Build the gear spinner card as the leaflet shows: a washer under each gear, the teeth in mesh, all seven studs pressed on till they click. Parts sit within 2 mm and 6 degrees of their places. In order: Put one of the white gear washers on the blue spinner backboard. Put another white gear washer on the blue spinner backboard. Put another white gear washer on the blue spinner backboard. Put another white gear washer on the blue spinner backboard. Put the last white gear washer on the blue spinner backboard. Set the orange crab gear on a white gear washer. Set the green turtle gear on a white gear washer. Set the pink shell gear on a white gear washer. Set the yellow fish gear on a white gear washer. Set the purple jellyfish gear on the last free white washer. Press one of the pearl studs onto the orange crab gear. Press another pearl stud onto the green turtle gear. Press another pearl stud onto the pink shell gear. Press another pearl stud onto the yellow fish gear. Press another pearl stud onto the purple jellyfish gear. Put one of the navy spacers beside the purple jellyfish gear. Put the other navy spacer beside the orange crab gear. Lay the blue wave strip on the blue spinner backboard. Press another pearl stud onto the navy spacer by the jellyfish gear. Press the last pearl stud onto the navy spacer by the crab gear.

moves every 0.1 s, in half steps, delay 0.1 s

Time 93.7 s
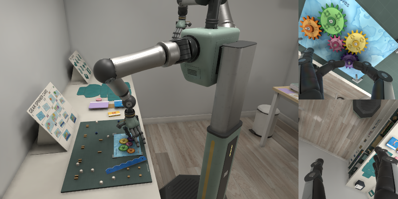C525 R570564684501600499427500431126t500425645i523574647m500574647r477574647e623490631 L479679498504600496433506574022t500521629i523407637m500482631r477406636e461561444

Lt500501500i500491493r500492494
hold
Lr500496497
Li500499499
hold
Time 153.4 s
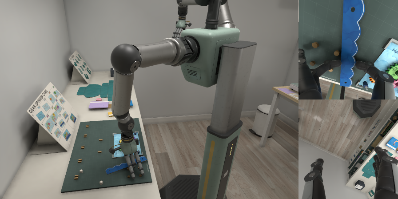C525 R570564683501600499427500431126t500425645i523574647m500574647r477574647e622490630 L480682447505600499454504589030t500525630i523397629m500478631r477397629e484541416

Li500501501m500503498r500501501
Lt500499498i500506505m500505497r500505504
Lr500506505
Lt500496498i500506505m500507498r500506505
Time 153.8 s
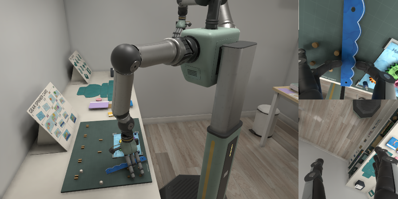C525 R570564683501600499427500431126t500425645i523574647m500574647r477574647e622490630 L480682447505600499454504589030t500526629i523401632m500479630r477401632e484541416

Li500506505m500507498r500506505
Lt500495498i500506505r500506505
Li500507505m500508497r500507505
L501492499
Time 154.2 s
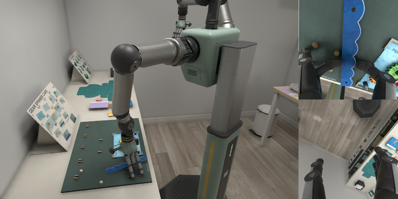C525 R570564683501600499427500431126t500425645i523574647m500574647r477574647e622490630 L480682447505600498455504589030t500526629i523408638m500479631r477406636e484541416

L500476500
L501464507501490501500i500504502r500505503
L506460520501476501500i500504502r500505503
L507464532499466501500i500505503r500505503
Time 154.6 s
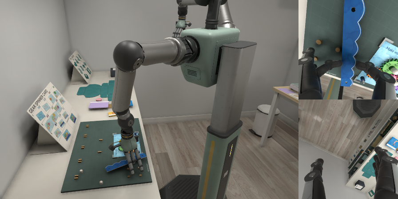C525 R570564683501600499427500431126t500425645i523574647m500574647r477574647e622490630 L480676449505600499447503585029t500526629i523414641m500479631r477412641e488537414

L506474545499462501500i500505502r500505502
L508486552499462501500
L508494552500462500500i500503501r500503501
L508498552500462500500i500504502r500505502
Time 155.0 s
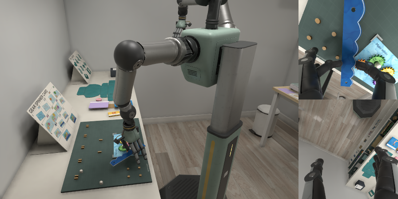C525 R570564684501600499427500431126t500425645i523574647m500574647r477574647e622490630 L482672460504600500425504566029t500526629i523419644m500479631r477418643e486539415

L510498552499462501500
L509498554499462501500
L509498551500464500500
L509500551500464500500
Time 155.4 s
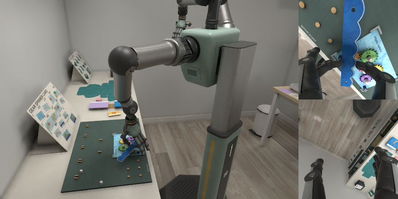C525 R570564683501600499427500431126t500425645i523574647m500574647r477574647e622490630 L483672471504600500410504542029t500526629i523423645m500479631r477422645e480545419

L508500552499462501500
L508500555499462501500
L509500554500462500500
L509502554500462500500
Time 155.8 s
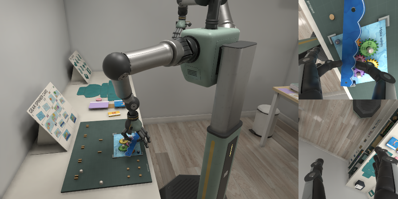C525 R570564684501600499427500431126t500425645i523574647m500574647r477574647e622490630 L484672483504600501401504515029t500526629i523423645m500479631r477422645e473552425

L509504551499462501500
L507508544499464501500
L506514537500470500500
L504514524500478500500
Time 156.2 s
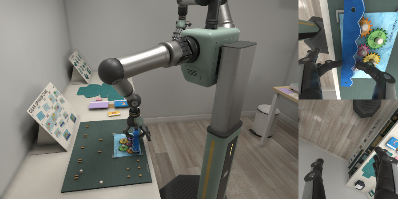C525 R570564684501600499427500431126t500425645i523574647m500574647r477574647e623490630 L486674493503600501401503489029t500526629i523423645m500479631r477422645e467559433

L504508510
L501504501
hold
hold
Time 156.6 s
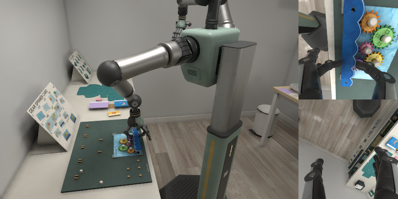C525 R570564684501600499427500431126t500425645i523574647m500574647r477574647e623490630 L486676494503600500401503484029t500526629i523423645m500479631r477422645e466560435

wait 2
L503502500
L504506499497498500500
L503508497
L501510499
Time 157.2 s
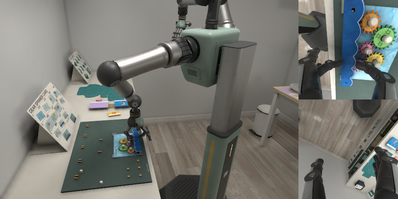C525 R570564684501600499427500431126t500425645i523574647m500574647r477574647e623490630 L486677494503600499401503484029t500526629i523423645m500479631r477422645e466561436

L501510499
L503510500
L501508499
hold
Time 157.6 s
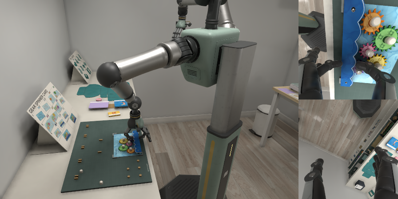C525 R570564684501600499427500431126t500425645i523574647m500574647r477574647e623490630 L486679494503600499401503484029t500526629i523423645m500479631r477422645e465562437

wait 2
L503500500t500497499m500504498
Lt500500499m500501500
Lt500501500m500499500
L501498499
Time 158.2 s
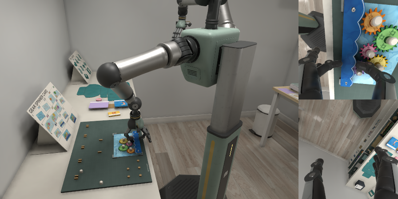C525 R570564684501600499427500431126t500425645i523574647m500574647r477574647e623490630 L486680494503600499401503484030t500526629i523423645m500479631r477422645e465563437

L501486499t500502500m500498500
L500472494t500503500i500493496m500495500r500493497
L491464477t500504500i500486492m500494500r500484492
L481464456501500499500t500502500i500481488r500484490
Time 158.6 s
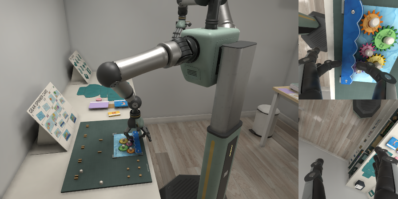C525 R570564684501600499427500431126t500425645i523574647m500574647r477574647e623490630 L486677494503600499401503484033t500528629i523421645m500477631r477421644e466561436

L470478428i500484490r500488492
L462492410i500488492
L458498400i500494495r500495496e553450443
L458500403501500499500r500495496e553460451
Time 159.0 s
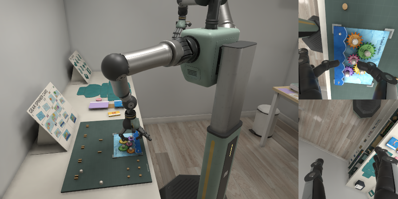C525 R570564683501600499427500431126t500425645i523574647m500574647r477574647e623490630 L480672480504600500401504484040t500530628i523400632m500472631r477406636e475550424

L458500406i500497497
L458498403i500496496r500496497
L460498404i500496496r500496496
L460498404500500500500r500496496
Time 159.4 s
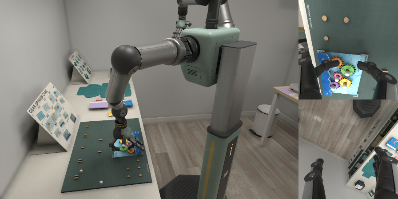C525 R570564683501600499427500431126t500425645i523574647m500574647r477574647e623490630 L469672456505600501401505484040t500530628i523401632m500472631r477401632e487539414

L460498404e524486487
L458498403499500499500
L460500404
L458502406500500500500i500496496
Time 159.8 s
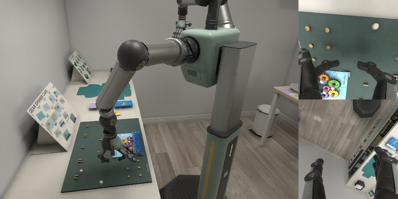C525 R570564683501600499427500431126t500425645i523574647m500574647r477574647e622490630 L461672438506600501401506484040t500530629i523402633m500472631r477398629e490537413

L465508418501502499500
L471514430
L481520453
L491522475i500496496
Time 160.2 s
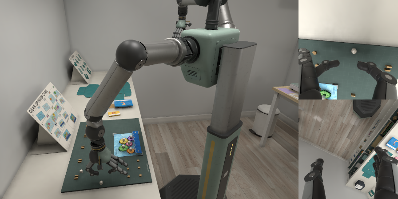C525 R569564683501600499427500431126t500425645i523574647m500574647r477574647e622490630 L452675418507600501401507485040t500530629i523402633m500472631r477397629e487539414

L498514490
hold
hold
Li500496496
